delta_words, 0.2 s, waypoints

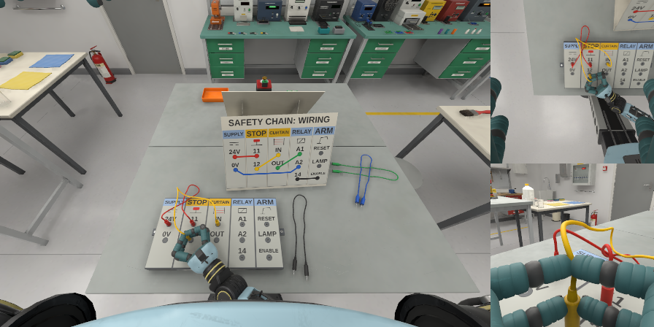R -191 580 173, -71 -1 70, 70 -2 71, 0, tips 19 -6 108, 19 6 107, -19 11 108, -19 -11 108. L -271 57 342, 0 100 0, 100 0 0, 112, tips 19 66 131, 19 -66 131, -19 -66 131, -19 66 131. Base. Head 0 53. Camera 1524, 0 80 61, 100 0 0

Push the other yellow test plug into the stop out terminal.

R down 6 away 1 tipaway 0t500508493i500488490m500485488r500515488 B500500500
